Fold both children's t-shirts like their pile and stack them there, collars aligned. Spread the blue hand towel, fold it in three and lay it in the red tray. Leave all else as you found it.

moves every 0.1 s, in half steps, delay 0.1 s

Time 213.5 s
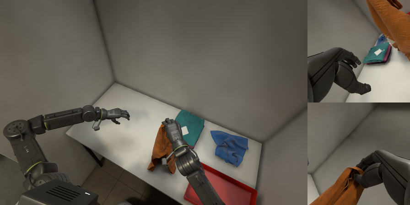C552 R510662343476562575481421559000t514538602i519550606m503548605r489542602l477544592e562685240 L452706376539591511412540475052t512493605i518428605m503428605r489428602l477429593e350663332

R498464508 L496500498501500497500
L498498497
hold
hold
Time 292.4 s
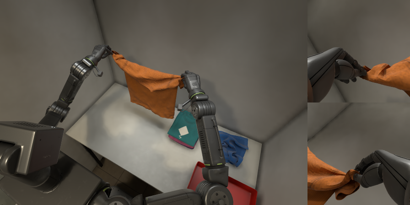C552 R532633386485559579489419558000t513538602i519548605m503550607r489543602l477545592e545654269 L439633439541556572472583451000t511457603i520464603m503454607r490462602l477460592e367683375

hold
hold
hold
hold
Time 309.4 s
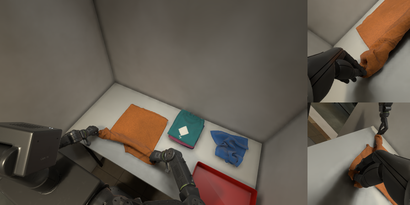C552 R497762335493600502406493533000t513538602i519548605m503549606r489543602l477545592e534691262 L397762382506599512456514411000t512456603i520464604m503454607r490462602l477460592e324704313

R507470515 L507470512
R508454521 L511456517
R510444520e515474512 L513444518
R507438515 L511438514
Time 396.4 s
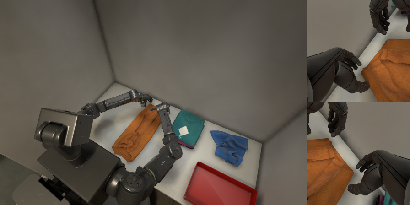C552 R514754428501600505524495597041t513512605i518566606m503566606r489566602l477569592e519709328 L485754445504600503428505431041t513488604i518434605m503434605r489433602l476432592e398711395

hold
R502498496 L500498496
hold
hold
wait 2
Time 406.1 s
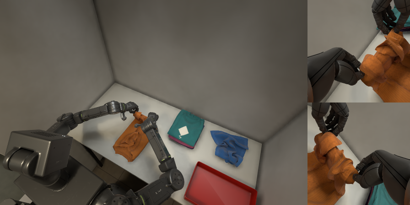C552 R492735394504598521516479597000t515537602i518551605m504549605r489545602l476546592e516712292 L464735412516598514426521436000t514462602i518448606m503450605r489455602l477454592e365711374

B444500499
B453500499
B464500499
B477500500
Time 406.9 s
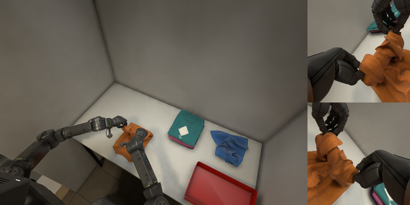C552 R476735366504598520516479597000t515537602i518551605m504549605r489545602l476546592e501712267 L448735384516598514426521436000t514462602i518448606m503450605r489455602l477454592e351711348

hold
hold
hold
hold
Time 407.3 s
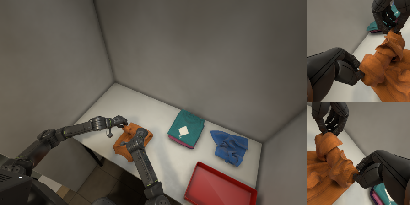C552 R476735366504598521516479596000t515537602i518551605m504549605r489545602l476546592e501712266 L448735384516598514426521436000t514462602i518448606m503450605r489455602l477454592e351711349

hold
hold
hold
R493504488 L493504488
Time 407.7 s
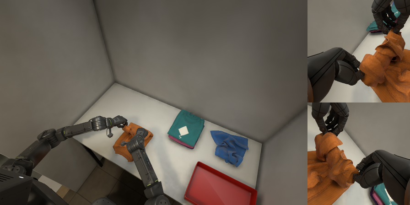C552 R476735366504598520516479597000t515537602i518551605m504549605r489545602l476546592e501712266 L448736384515598514426521436000t514462602i518448606m503450605r489455602l477454592e351711348

R486512481 L486512481
R476524470 L476522470
R471530464 L469532462
R468538461 L467538459
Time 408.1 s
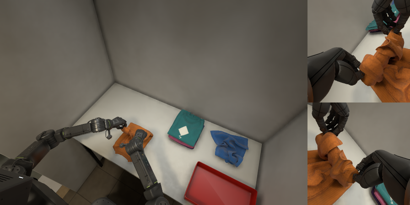C552 R474737364504598520516479597000t515537602i518551605m504549605r489545602l476546592e501714265 L446737382515598514426521436000t514462602i518448606m503450605r489455602l477454592e348713347

R470542460500498500500 L470544460
R474548462 L475546464
R479550466 L477550467498500501500
R483554468498500501500 L481554469497500502500
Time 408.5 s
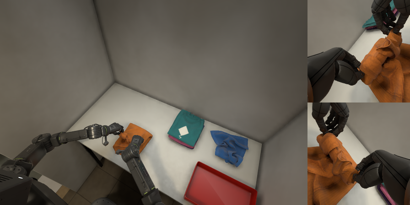C552 R469745357504598520515479597000t515537602i518551605m504549605r489545602l476546592e499719260 L441745375516598514426521436000t514462602i518448606m503450605r489455602l477454592e342716344

R485554472496500500500 L483556473
R488550477494500501500 L487548480498500504500
R490540485 L492538484498500504500
R495524492 L496524490
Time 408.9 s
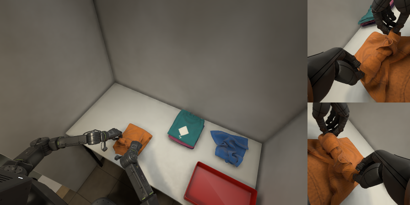C552 R466754353503598519515481597000t515537602i518551605m504549605r489545602l476546592e498723255 L438754371514598512426519436000t514462602i518448606m503450605r489455602l477454592e339719340

hold
hold
L499498498
R501498497
hold
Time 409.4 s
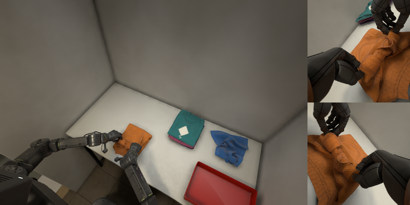C552 R465757352503598517515482597000t515537602i518551605m504549605r489545602l476546592e497724255 L438757370513598512425518436000t514462602i518448606m503450605r489455602l477454592e339720339

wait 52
R499502498497500499500 L501502497498500501500
R499504498496500500500i499487496 L501504497498500504500t500489495i499513496m501506498
R498508497492500503500t500508497i499490497m500496498r500501500l500501500 L501508494494500506500t500493497i499510496m501504498r500499500l500499500
R498510497489500502500t499497501i500497499m500500499r500505500l500505500 L501510494493500507500t499504501i500504498m500500499r500495500l500495500
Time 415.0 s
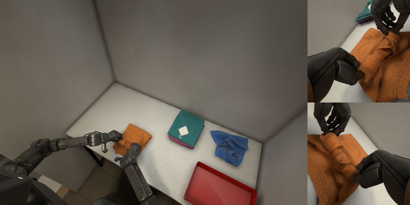C552 R465758352503599516515484597001t514537602i518551606m504549605r489545602l476546592e497724255 L438758369512599511425516436000t514462602i517449606m503450605r489455602l477454592e340720339

R497512495489500502500t498489502i500502499m500504500r500509500l500508500 L499512491494500509500t498512503i500498500m500496500r500493500l500494500
R495510492489500502500i500501500m500503501r500506500 L497510488494500509500i500499500m500498500r500494500
R490508487491500501500t499487502i500507500m500507501r500508500l500507500 L494508483494500509500t499514501i500493500m500494500r500492500l501494500
R487506482491500501500t500495501i500503500m500503500r500503500l500504500e501496506 L491506478494500506500t500505500i500498500m500498500r500497500l500496500
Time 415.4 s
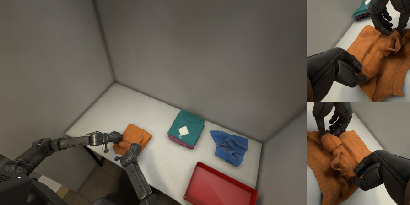C552 R465760351501600510516490598012t513527604i518552605m503552605r489552602l476554592e496723256 L437760368507600506425510435012t513473604i517448605m503448605r489448602l477448592e341720340

R485504479493500500500t500495500i500505500m500505500r500505500l500505500 L487504472494500506500t500505500i500495500m500495500r500494500l500494500
R481504474494500501500t500499500i500502500m500502500r500502500l500503500 L485504469496500505500i500498500m500497500r500497500
R480504468494500501500t500498500i500503500m500503500r500503500l500503500 L483506466i500497500m500497500r500496500l500496500
R478506464 L480506461498500504500e482500494
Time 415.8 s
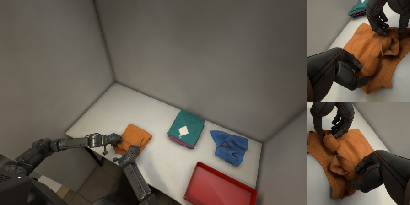C552 R462761347501600505516495599023t513522604i518557605m503557605r489557602l476559592e496723256 L435761364504600503424505435023t512479604i517443605m503443605r489442602l477442592e341721339

R478504462t500499500 L477504460t500501500
R478506462 L476504458
R480504461 L479504459
R478504462t500499500i500501500r500501500l500501500 L480504461t500501500m500499500l500499500
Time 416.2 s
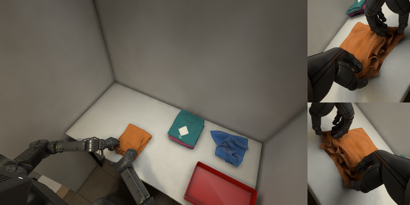C552 R458762341501600504516496599025t512521604i518558605m503559605r489559602l476560592e496725253 L431762357503600503424504435025t512480604i517441605m503442605r489441602l477440592e337721338

R482500467 L482500467
R487492472t500497500i500502500m500502500r500503500l500503500 L486490473501500497500t500503500i500497500m500497500r500498500l500497500
R493472478504500500500t500496500i500503500m500503500r500503500l501503500 L488470481502500496500t500503500m500497500r500497500l500497500
R497452483509500499500t500497500i500502500 L489452486506500494500
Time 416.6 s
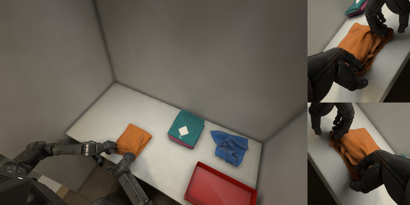C552 R456761336501600504516496599028t512519604i518560605m503560605r489561602l476562592e496726250 L429761352503600503424504435029t512481604i517440605m503440605r489440602l477438592e334721336

R499442487511500498500t500497500i500503500m500504500r500503500l500503500 L492444491507500493500t500503500i500497500m500497500r500497500l500497500
R501448490509500499500 L494448494507500493500
R501464494506500499500m500502500 L498466497
L499482498
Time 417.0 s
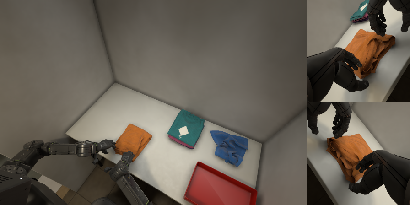C552 R455753334501600510516490598035t512516604i518563605m503564605r489564602l477565592e498725248 L427753350507599507425510435035t512484604i517437605m503437605r489436602l477435592e331720336

hold
hold
hold
R516496499e514488496 L517496504t501497500i500501500r500501500l500501499
R533492500503500501500 L538494512501502497500t501492499i500504500m500502500r500505500l500505499
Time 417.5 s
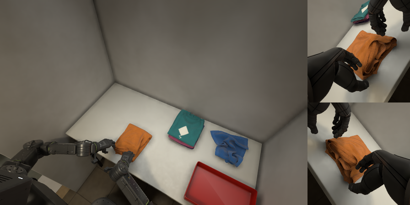C552 R456751334502599510516489598036t512515604i518563605m503564605r489564602l477566592e498725248 L427751350508599507425511435036t512485604i517436605m503436605r489436602l477435592e331719336

R560488502504500500500 L565492521502504496500t500495500i500505500m500505500l500502500
R578488503506500499500 L582494526504504495500t500496500i500505500r500505500l500505500
R584488502 L591494528505504497500t500498500i500505500m500505500r500505500l500505500
R583490500 L590498527503506498500t500497500i500505500m500505500r500505500e584504518
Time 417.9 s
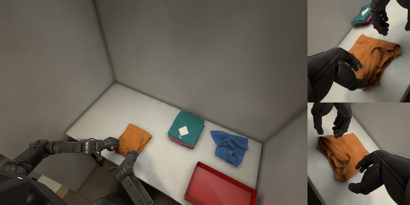C552 R464750335502599512516488598036t512515604i518563605m503564605r489564602l477566592e503721245 L436751354509599508424512436025t513479604i517441605m503440605r489441602l477438592e339721338

R580494500 L587506526502506499500t500497500i500505500m500505500r500505500l500505500
R576496497 L580514523501506497500t500497500i500505500m500505500r500505500l500505500
R562498497 L566522515501506497500t500497500i500505500m500505500r500505500l500505500
R544498499 L547528508t500497500m500505500l500504500
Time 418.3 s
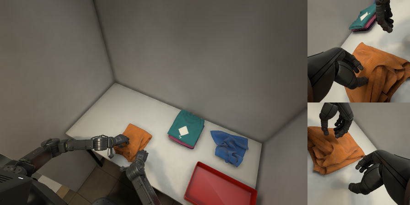C552 R478749335502599513515487598036t512515604i518563605m503564605r489564602l477566592e509716239 L452752359510599508422513439016t513476604i517447605m503446605r489447602l477445592e354722340

R525498499 L528534499t500496500l500502500
R512498500 L513534494t500498500m501500500
L499528487t500495499i500504499m500501500
L489520479t500499500i500501500
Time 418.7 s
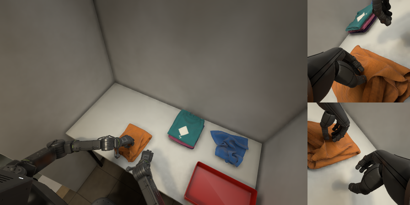C552 R484749335502599513515487598036t512515604i518563605m503564605r489564602l477566592e511714237 L459757359511599508421514440009t513472604i517451605m503451605r489451602l477449592e360724339

L480512465502500499500t500497499i500502499r500504500l500505500
L473510453503500498500t500493498i500504499m500502499r500506500l500506500
L469510446502500496500t501491497i500505498m500503499
L467510443
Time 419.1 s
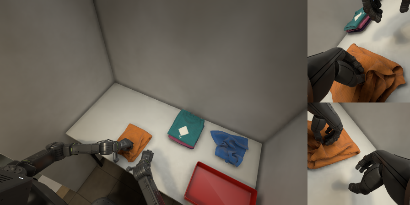C552 R484749335502599513516486598036t512515604i518563605m503564605r489564602l477566592e511714237 L456760354512599509421515441002t513468603i517454604m503452605r489454602l477453592e357726336

L468512445501500497500t499505502i500496501m500498501r500495500l500496500
L470510448t499507502i500495501r500494500l500494500e471510483
R498498501 L477506463502500499500i500496501
R495498503 L483494480t500505501i500496501m500497500r500495500l500495500
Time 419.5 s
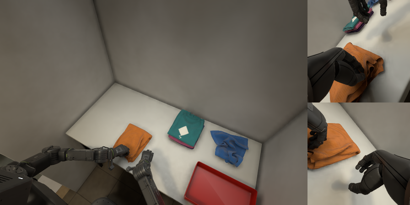C552 R484749335502599513516486598036t512515604i518563605m503564605r489564602l477566592e511714237 L451762345513599510421517441003t513468604i517453605m503452605r489453602l477451592e351729332

R488498507 L483472496502498499500m500497500
R481500512 L481452507500496500500t500503500i500497500m500497500l500497500
R480500513 L480444513500494500500t500503500i500497500m500497500r500498500l500497500
R481498512 L481448512i500498500
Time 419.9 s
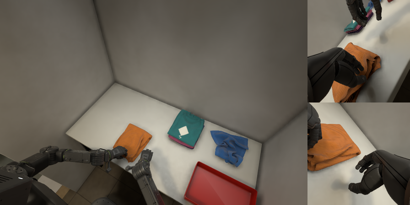C552 R483749336502599513516487598036t512515604i518563605m503564605r489564602l477566592e510715239 L448759343514598511422518440012t512473604i518449606m503448605r489448602l477446592e348729332

R488498507 L488466507
hold
hold
hold
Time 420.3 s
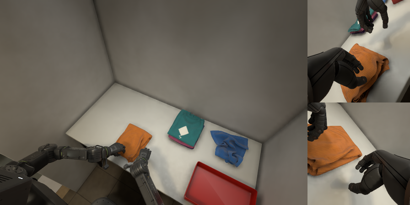C552 R481749338502599513516487598036t512515604i518563605m503564605r489564602l477566592e509716241 L446752345514598511423517439015t512475604i518447605m503446605r489447602l477444592e347727334

hold
R495498510 L498494520498498501500t500503500i500497500m500498500r500497500l500498500
R490500525t500499500i500501500r500501500l500501500 L496492547497496502500
R486500546497502499500 L497490578496496505500t500506500i500494500m500494500r500493500l500494500
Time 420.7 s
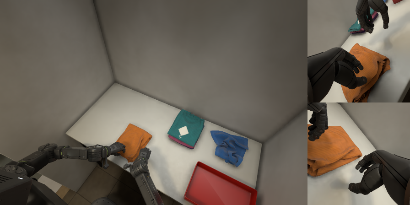C552 R480749339502599513515486598036t512515604i518564605m503564605r489564602l477566592e509716241 L446752347513599511423517438018t512476604i518445605m503445605r489445602l477443592e347727335

R483502560496502500500t500498500i500501500m500501500l500501500e480502567 L496490599494494506500t500502500i500498500m500498500r500498500l500498500
R483504567494502501500 L497492605494494509500t500506500i500494500m500493500r500494500l500494500
R482506570494502501500i500501500m500502500r500501500l500501500 L500496602494494509500t500502500i500498500m500498500r500499500l500498500
R485514573492504503500 L504504594494492509500t500507500i500494500m500493500r500494500l500493500e525470529
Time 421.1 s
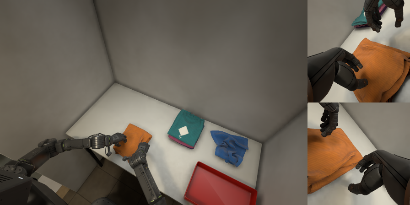C552 R478750348502599511516489598038t512514604i518564605m503565605r489565602l477567592e505716251 L445751361509599508425512435026t512480604i518441606m503441605r489441602l476439592e349722340

R485524573491506501500t500499500i500502500r500502500l500502500 L507516587493492507500t500502500i500498500m500499500r500498500l500498500
R487536567491506501500 L509532575494492506500t501505500i500495500m500495500r500495500l501495500
R490544556493506500500 L508546559496494505500m500497500
R493544535496504500500 L505546535498496504500
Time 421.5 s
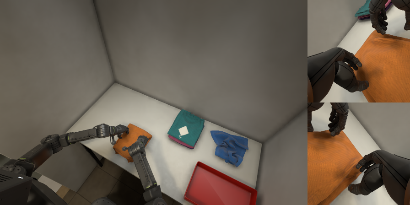C552 R476755361501600505520495598040t512513604i518566605m503566605r489567602l477569592e499716264 L447754378504600503427505432038t513486604i518435606m503435605r489435602l477433592e353718344

R496542517 L504542514
R499536503 L501536502t500501500
R499532498500500500500 L501532497
R501526497 L498526497500500500500
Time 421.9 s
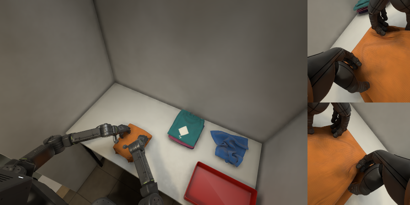C552 R475761365501600503521497598041t512513604i518566605m503566605r489567602l477569592e494718269 L447761381502600502428503431041t513488604i518434606m503434605r489434602l477431592e356719343

R501518497 L499518498
R501510497 L499510498
hold
hold
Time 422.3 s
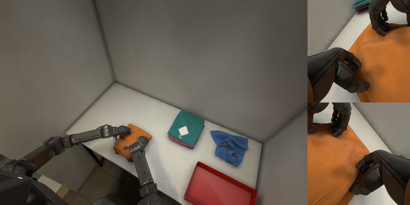C552 R475765365501600503521497598041t512513604i518567605m503566605r489567602l477569592e493719268 L447764381502600502428503431041t513488604i518434606m503434605r489434602l477431592e357720342

hold
L499504498t499501500
Ri500499500 B499500500
B497500500
R499500498 B496500500
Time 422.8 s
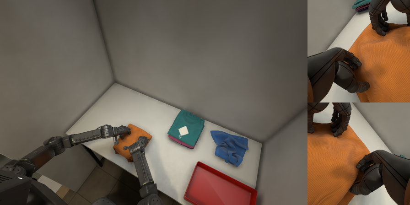C552 R475765365501600503521497598041t512513604i518567605m503566605r489567602l477569592e493719268 L447764381503600502428503431041t512488604i518434605m503434605r489434602l477431592e357720342

B495500500
B494500500
B493499500
Ri499499501 Lt501501501 B492499500
